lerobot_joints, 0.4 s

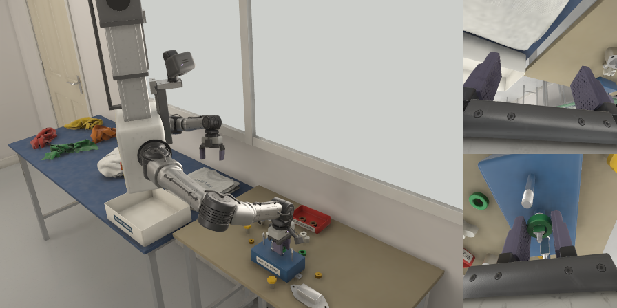R joints 87 71 -113 104 82 -65 -85, 451 -439 98, 1 0 -100, -87 -49 -1, 30. L joints 33 57 -39 136 86 -95 117, 327 220 190, -13 -32 -94, 79 -61 9, 94. Torso joints 421. Base. Camera -3 -1705 1173, 19 87 -45, 97 -25 -6
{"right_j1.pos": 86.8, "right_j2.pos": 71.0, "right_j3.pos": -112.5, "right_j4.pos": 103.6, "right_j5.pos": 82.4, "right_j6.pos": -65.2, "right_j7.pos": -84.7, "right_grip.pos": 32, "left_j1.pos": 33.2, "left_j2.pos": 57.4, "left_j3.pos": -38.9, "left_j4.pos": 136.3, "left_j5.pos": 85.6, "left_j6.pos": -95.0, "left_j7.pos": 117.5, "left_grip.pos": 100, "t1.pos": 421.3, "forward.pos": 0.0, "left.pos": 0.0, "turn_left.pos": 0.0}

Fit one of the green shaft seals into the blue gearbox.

{"right_j1.pos": 85.1, "right_j2.pos": 70.3, "right_j3.pos": -113.0, "right_j4.pos": 102.7, "right_j5.pos": 81.7, "right_j6.pos": -63.4, "right_j7.pos": -84.5, "right_grip.pos": 21, "left_j1.pos": 33.2, "left_j2.pos": 57.6, "left_j3.pos": -38.8, "left_j4.pos": 136.5, "left_j5.pos": 85.7, "left_j6.pos": -95.0, "left_j7.pos": 117.5, "left_grip.pos": 100, "t1.pos": 420.9, "forward.pos": 0.0, "left.pos": 0.0, "turn_left.pos": 0.0}
